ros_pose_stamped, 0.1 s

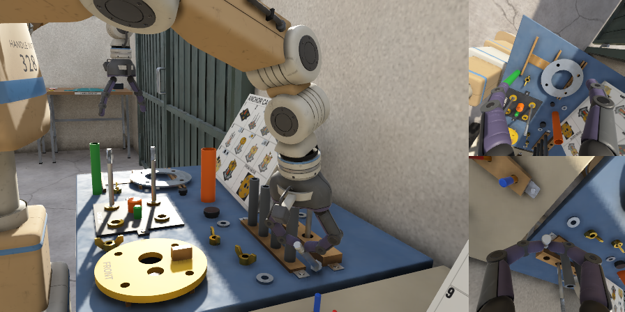R 498 -409 81, 22 17 -96, -61 80 0, 6, tips 0 -13 130, 0 10 130. L 306 299 221, 0 0 -100, 86 50 0, 126, tips 0 75 146, 0 -74 147. Base. Camera 183 -869 367, 38 89 -24, 92 -38 3
right_pose: {position: {x: 0.4981, y: -0.4092, z: 0.0814}, orientation: {x: -0.316, y: 0.938, z: 0.047, w: 0.135}}
right_gripper: {position: 0.0055}
right_thumb: {thumb_x: 0.0000, thumb_y: -0.0126, thumb_z: 0.1299}
right_index: {index_x: 0.0000, index_y: 0.0096, index_z: 0.1305}
left_pose: {position: {x: 0.3057, y: 0.2988, z: 0.2212}, orientation: {x: -0.499, y: -0.867, z: 0.000, w: 0.000}}
left_gripper: {position: 0.1261}
left_thumb: {thumb_x: 0.0000, thumb_y: 0.0746, thumb_z: 0.1460}
left_index: {index_x: 0.0000, index_y: -0.0740, index_z: 0.1466}
base: {forward: 0.0000, left: 0.0000, turn_left: 0.000}

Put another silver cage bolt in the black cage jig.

right_pose: {position: {x: 0.5015, y: -0.4069, z: 0.0845}, orientation: {x: -0.317, y: 0.940, z: 0.041, w: 0.120}}
right_gripper: {position: 0.0000}
right_thumb: {thumb_x: 0.0000, thumb_y: -0.0026, thumb_z: 0.1239}
right_index: {index_x: 0.0000, index_y: -0.0049, index_z: 0.1215}
left_pose: {position: {x: 0.3056, y: 0.2984, z: 0.2213}, orientation: {x: -0.499, y: -0.867, z: 0.001, w: 0.000}}
base: {forward: 0.0002, left: 0.0000, turn_left: 0.000}
